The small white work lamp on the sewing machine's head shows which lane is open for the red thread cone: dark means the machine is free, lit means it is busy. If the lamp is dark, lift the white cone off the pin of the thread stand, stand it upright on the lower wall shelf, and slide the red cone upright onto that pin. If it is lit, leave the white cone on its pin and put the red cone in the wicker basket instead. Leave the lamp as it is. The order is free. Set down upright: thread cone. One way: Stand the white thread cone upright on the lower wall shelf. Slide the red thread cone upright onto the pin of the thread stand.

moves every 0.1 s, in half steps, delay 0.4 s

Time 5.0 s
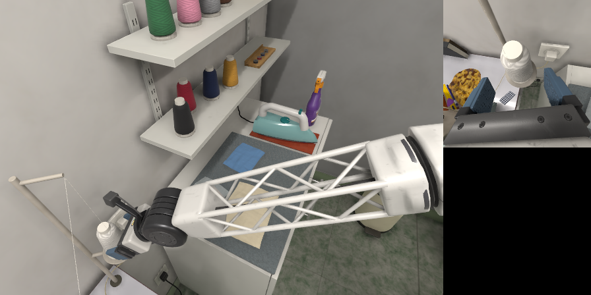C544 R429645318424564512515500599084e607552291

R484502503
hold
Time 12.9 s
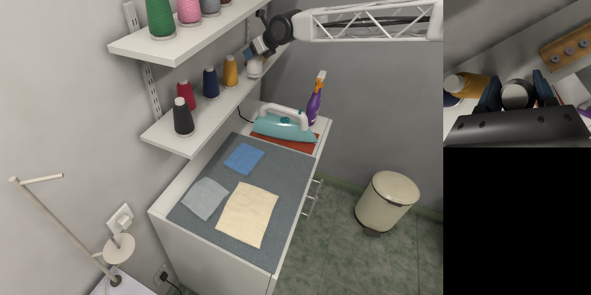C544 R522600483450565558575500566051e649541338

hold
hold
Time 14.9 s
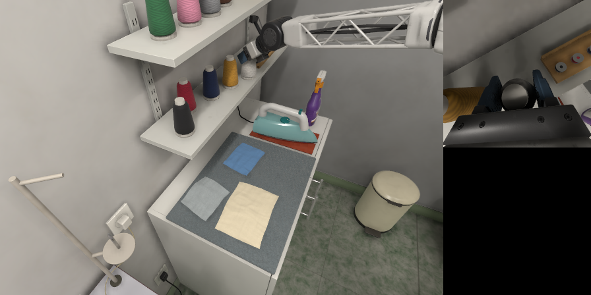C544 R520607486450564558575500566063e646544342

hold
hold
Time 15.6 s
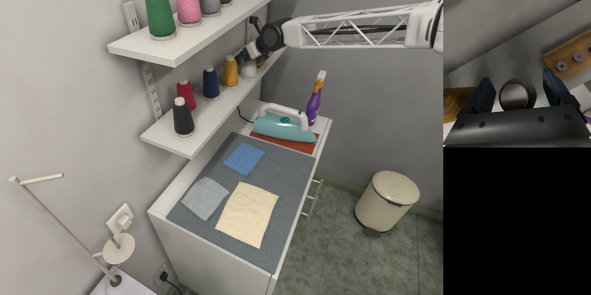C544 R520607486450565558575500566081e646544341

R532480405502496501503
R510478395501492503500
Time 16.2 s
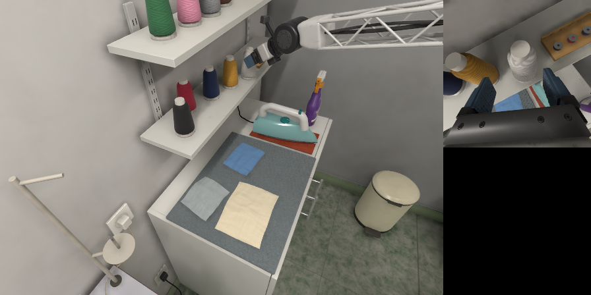C544 R528602470448563558574500567081e656535328

R421500418501486503500
R418500421501486503500
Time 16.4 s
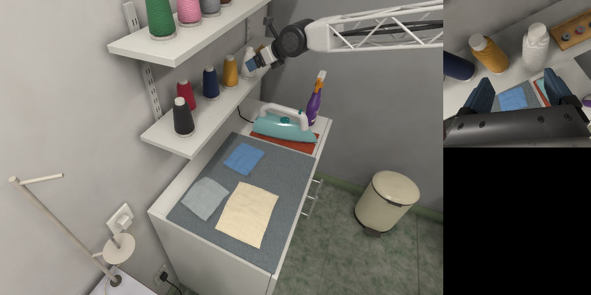C544 R528600459446562556572500570084e660532321

R416500421501486503500e472496488
R417500419501488503500
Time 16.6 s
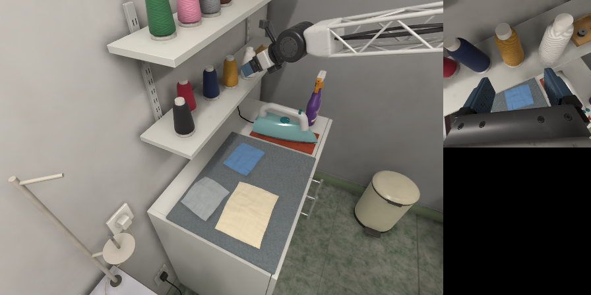C544 R519599446442561554568500573084e659531315

R418500421501488503500
R421498431502488501500
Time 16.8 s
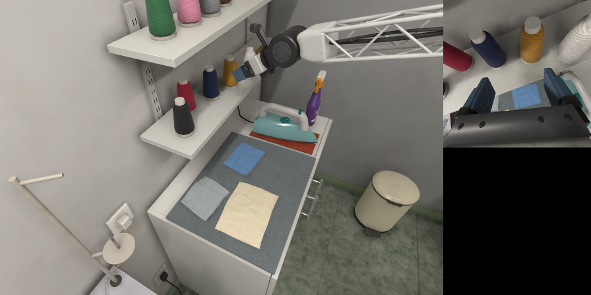C544 R511599437439561551564500577084e657531314

R424506445500488500500
R430510470499492502500
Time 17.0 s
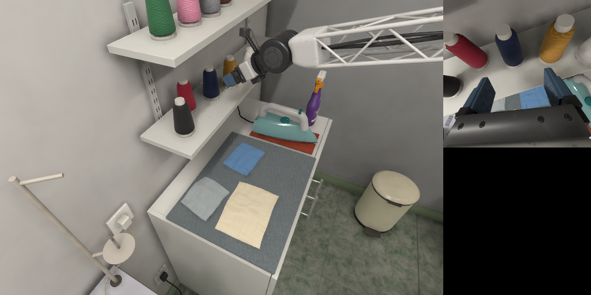C544 R502599429436560549561500580084e654531312

R436510496
R452512508500498500500
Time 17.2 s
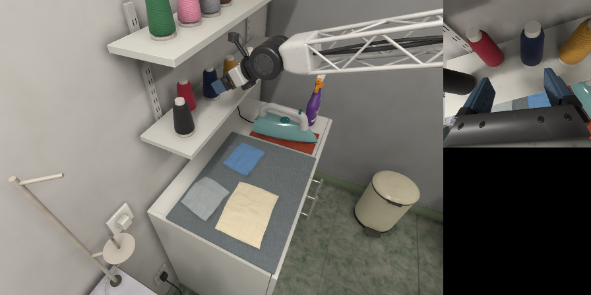C544 R493599421434559546557500582084e651532311

R471506511
R488504509
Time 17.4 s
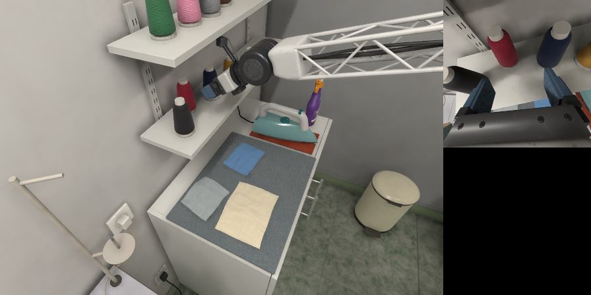C544 R486600416432559544554500584084e646533312

hold
hold
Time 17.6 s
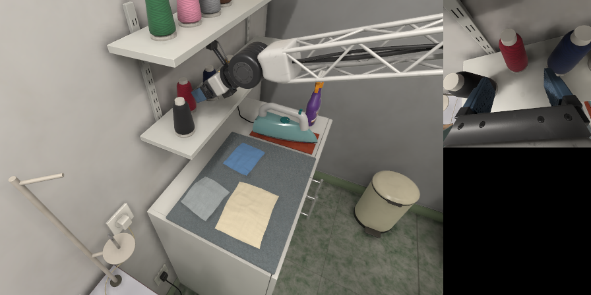C544 R480601416432559543554500584084e643535313

R500500500
hold
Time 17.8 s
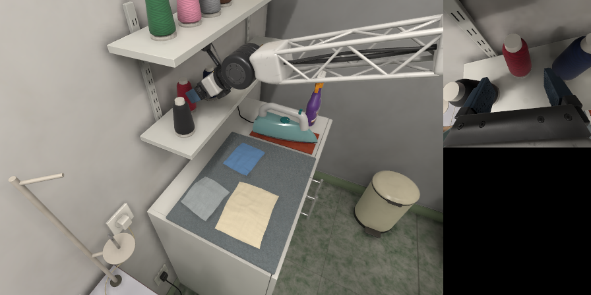C544 R477602417432559543553500585084e640536315

R494502504
R487504508
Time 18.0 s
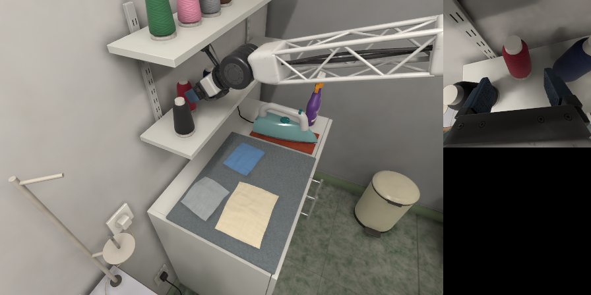C544 R477602417432559543553500585084e640536315

R476508515
R467508522
R460512528
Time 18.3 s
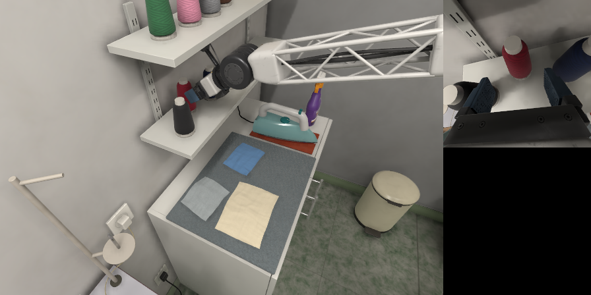C544 R476602417432559543553500585084e640537315

R458510527
R458512527
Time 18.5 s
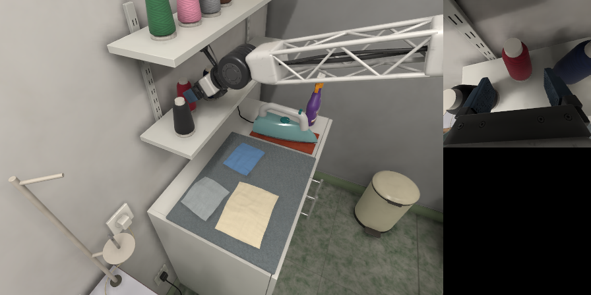C544 R474602419432559543553500585084e638538317

R461508524
R470508519
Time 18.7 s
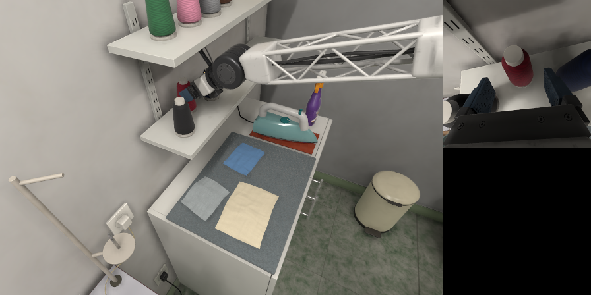C544 R470603422432559543553500585084e634540319

R481504512
hold
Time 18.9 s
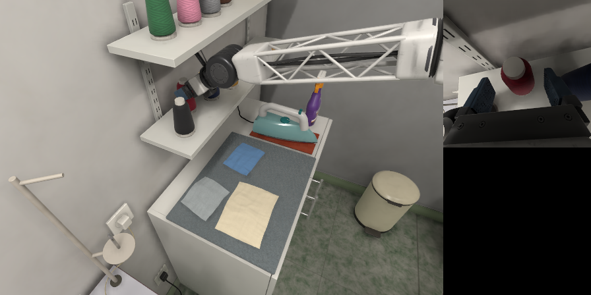C544 R465605424432559543553500585084e629543322

hold
R500498500500500500461
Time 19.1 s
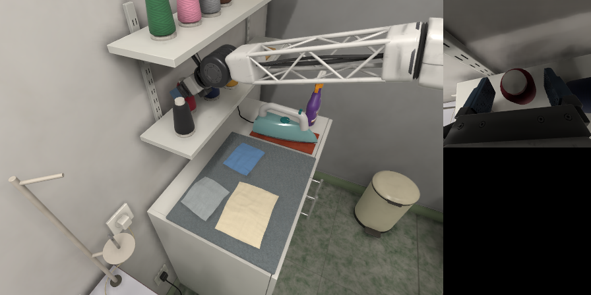C544 R462605426432559543553500585084e627545323

hold
hold
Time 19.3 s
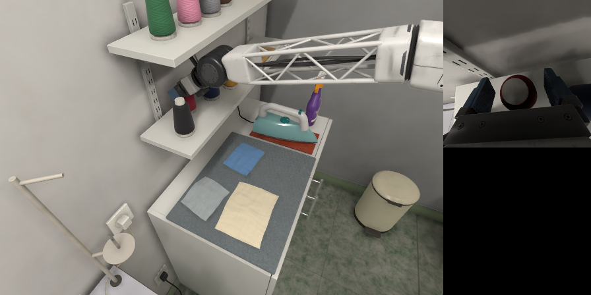C544 R461606427432559543553500585084e625546325

hold
hold
hold
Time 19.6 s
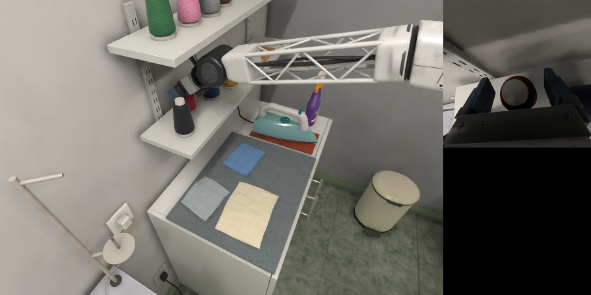C544 R461606427432559543553500585084e625546325

hold
hold
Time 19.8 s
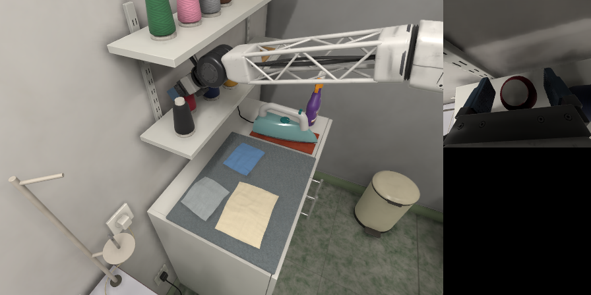C544 R461606427432559543553500585069e625546325

hold
R500500500502500501492
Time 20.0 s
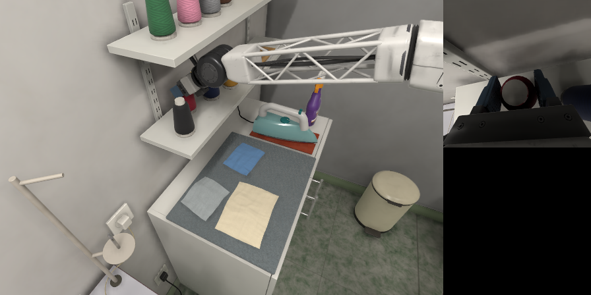C544 R461606427432559543553500585051e625546325

hold
R500500500500500500500
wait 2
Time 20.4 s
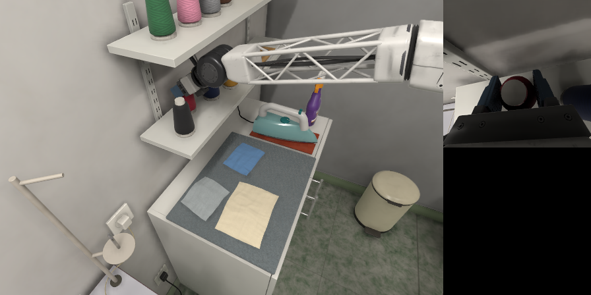C544 R461606427432559543553500585051e625546324

hold
R500494500
R500488500
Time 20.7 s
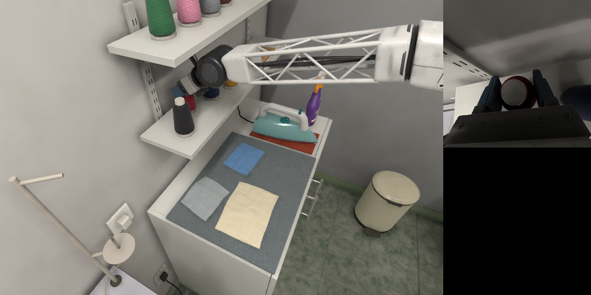C544 R461606427432559543553500585051e625546324

R500482500
R500484500
R501488498
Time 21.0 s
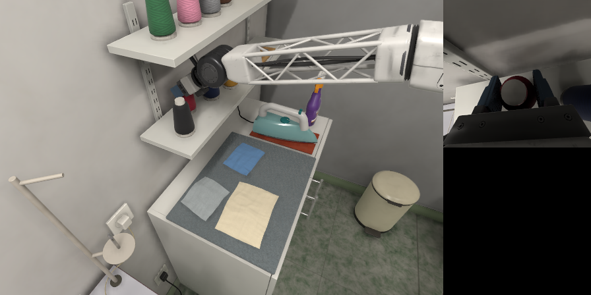C544 R461606427432559543553500585051e625546324

hold
R500498500
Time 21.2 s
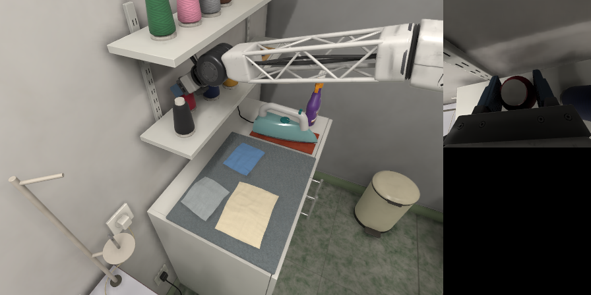C544 R461604427432559543553500585051e625546324

hold
R502500501
